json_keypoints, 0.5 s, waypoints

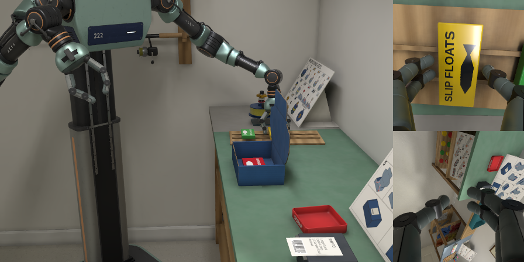R 521 -301 387, 46 33 -82, 30 81 50, 25, tips 0 -22 146, 12 20 146, -12 20 146. L 369 617 36, 15 -8 -98, -68 -73 -4, 68, tips 0 43 146, 12 -42 147, -12 -42 147. Base. Camera 1588 -853 664, -73 61 -31, 65 76 -2
{"right": {"points": [465.7, -340.2, 485.7, 514.5, -318.7, 376.0, 528.1, -282.4, 398.2], "thumb": [0.0, -21.6, 145.7], "index": [11.5, 20.1, 146.3], "middle": [-11.5, 20.2, 146.2]}, "left": {"points": [351.1, 627.1, 154.0, 339.2, 584.8, 34.0, 399.1, 649.0, 37.7], "thumb": [0.0, 43.2, 145.7], "index": [11.5, -41.9, 146.5], "middle": [-11.5, -41.7, 146.7]}, "base": [0.0, 0.0, 0.000]}

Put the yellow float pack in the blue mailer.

{"right": {"points": [465.4, -340.3, 485.8, 514.2, -318.8, 376.0, 527.9, -282.3, 398.5], "thumb": [0.0, -21.9, 145.8], "index": [11.5, 20.4, 146.4], "middle": [-11.5, 20.5, 146.3]}, "left": {"points": [350.8, 627.2, 154.5, 344.9, 591.1, 34.8, 393.1, 642.9, 37.8], "thumb": [0.0, 34.5, 145.7], "index": [11.5, -32.7, 146.6], "middle": [-11.5, -32.5, 146.7]}}
